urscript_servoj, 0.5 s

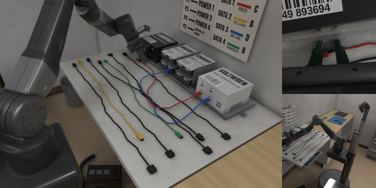R joints -39 58 67 -27 40 61, 673 346 16, 42 -3 -91, -6 -100 0, 23. Torso joints 490. Base. Camera 114 -567 575, 41 69 -59, 86 -51 1
servoj([-0.6889, 1.0098, 1.1614, -0.4676, 0.7002, 1.0715])
rq_move(202)
set_torso([0.490])
set_base([0.000, 0.000, 0.0000])

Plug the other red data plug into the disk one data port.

servoj([-0.7226, 0.9535, 1.2939, -0.5235, 0.6453, 1.1679])
set_base([0.000, 0.000, -0.0003])
